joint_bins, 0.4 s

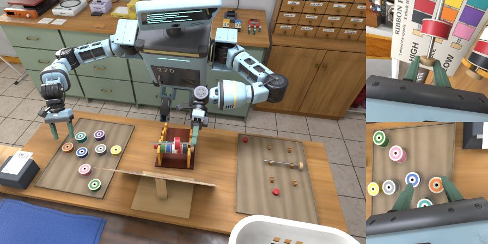R joints 85 71 -53 99 -101 67 12, 572 -429 114, 46 17 -87, 23 -97 -7, 62. L joints 119 46 -96 128 -160 81 6, 579 170 205, 92 -1 -40, -40 -7 -91, 30. Torso joints 388. Base. Camera 1169 232 955, -67 -12 -73, -18 98 0

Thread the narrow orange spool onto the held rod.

113 132 123 128 114 106 121 145 128 128 128 128 128 128 128 0 128 128 128 128
